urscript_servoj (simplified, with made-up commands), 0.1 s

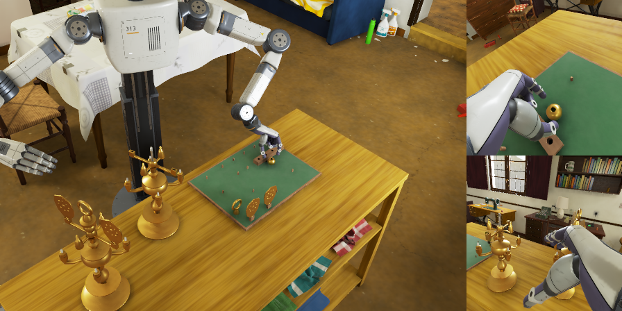R joints 32 63 -13 69 129 -76 -40, 550 -425 1179, 2 69 -72, 79 44 44, 96, tips 15 -12 123, 21 106 124, 4 106 125, -13 107 122, -28 104 102. L joints 54 63 -101 108 21 -82 167, 454 416 880, 38 -1 -93, -1 -100 0, 29, tips 15 -16 125, 15 -78 126, 6 -44 74, -10 -41 66, -22 -39 60. Torso joints 844. Base. Camera 1721 -324 2156, -68 31 -66, 38 93 4
right: servoj([0.5503, 1.1027, -0.2335, 1.2079, 2.2531, -1.3341, -0.7002])
right: rq_move(0)
right: set_thumb([0.015, -0.012, 0.123])
right: set_index([0.021, 0.106, 0.124])
right: set_middle([0.004, 0.106, 0.125])
right: set_ring([-0.013, 0.107, 0.122])
right: set_little([-0.028, 0.104, 0.102])
left: servoj([0.9506, 1.1054, -1.7654, 1.8775, 0.3599, -1.4246, 2.9116])
left: rq_move(177)
left: set_thumb([0.015, -0.016, 0.125])
left: set_index([0.015, -0.078, 0.126])
left: set_middle([0.006, -0.044, 0.074])
left: set_ring([-0.010, -0.041, 0.066])
left: set_little([-0.022, -0.039, 0.060])
set_torso([0.844])
set_base([0.000, 0.000, 0.0000])

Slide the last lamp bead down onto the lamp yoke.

left: servoj([0.9323, 1.0822, -1.7650, 1.8314, 0.3509, -1.3992, 2.9167])
left: rq_move(178)
left: set_middle([0.006, -0.043, 0.074])
left: set_little([-0.021, -0.039, 0.060])
